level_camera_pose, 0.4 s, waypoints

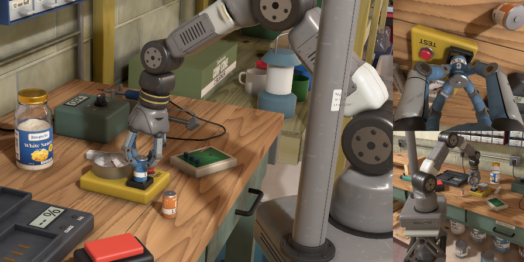R -81 557 1230, -16 99 1, -75 -11 -65, 21, tips 0 -17 120, 17 0 120, 0 17 120, -17 0 120. Camera 640, 2 37 93, 100 -6 0
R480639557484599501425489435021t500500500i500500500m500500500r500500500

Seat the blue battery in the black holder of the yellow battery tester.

R480642557485599501425489435006t500520487i470500478m500471480r530500478
